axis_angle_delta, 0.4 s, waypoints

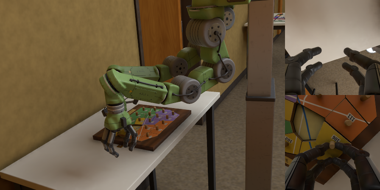R 472 233 50, 0 0 -100, -49 87 0, 7, tips 18 -12 147, 18 12 148, -18 5 146, -18 -6 146. L 349 502 105, 1 0 -100, -54 -84 0, 46, tips 18 31 147, 18 -31 146, -18 -31 146, -18 30 146. Base. Camera -129 1424 657, 35 -88 -32, -93 -34 -10

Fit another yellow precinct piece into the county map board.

right position: -0.1 0.0 -0.9; rotation: -0.15 0.18 0.97 0.3; gripper: 0.0; thumb: 0.0 0.9 -0.3; index: 0.0 -1.3 -0.5; middle: 0.0 -0.8 -0.4; ring: 0.0 0.9 -0.4
left position: 0.0 0.0 0.0; gripper: 4.6; thumb: 0.0 0.0 -0.1; index: 0.0 0.0 0.0; middle: 0.0 0.0 0.0; ring: 0.0 0.0 0.0
base: 0.0 0.0 0.0
